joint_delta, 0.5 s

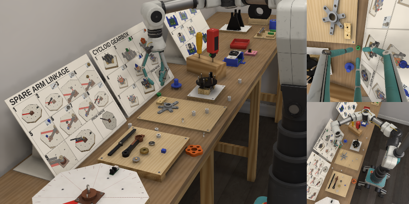R joints 86 32 -90 78 -95 86 -109, 597 -97 59, -1 0 -100, 91 -41 -1, 36, tips 0 -24 200, 21 12 200, -21 12 200. Torso joints 338. Camera -207 1316 770, 46 -77 -44, -87 -48 -6

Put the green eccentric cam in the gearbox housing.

R479493486486483472261500t500500500i500500500m500500500
